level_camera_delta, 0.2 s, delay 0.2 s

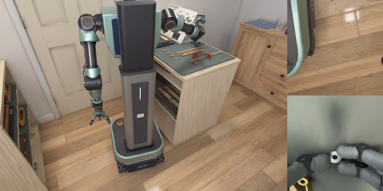R 490 671 1608, 0 100 0, -26 0 97, 7, tips 0 -14 130, 12 10 131, -12 10 131. L -359 1111 1018, -6 100 -2, -97 -6 -23, 126, tips 0 75 145, 12 -74 147, -12 -74 147. Base. Camera 1480, 0 62 78, 100 0 0

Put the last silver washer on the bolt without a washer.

R500484500501500501493t500503499i500497499m500497499 L500500500 B500500500
